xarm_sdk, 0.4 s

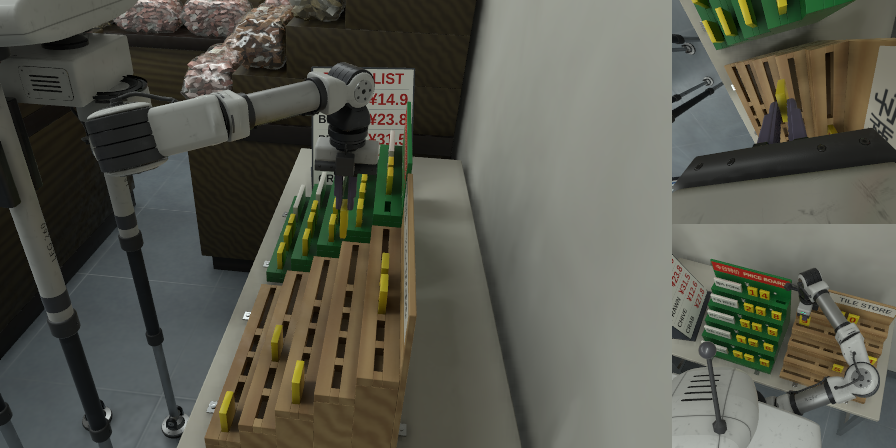R 695 -57 293, 0 0 -100, 100 0 0, 11. Base. Camera 761 -900 783, -8 84 -54, 99 11 3
arm.set_servo_cartesian([695.5, -57.4, 293.2, 179.8, 0.2, 90.3])
arm.set_gripper_position(84)
base.move(0.0, 0.0, 0.0)

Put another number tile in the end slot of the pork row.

arm.set_servo_cartesian([746.5, 25.3, 331.7, 179.5, 0.0, 90.3])
arm.set_gripper_position(0)
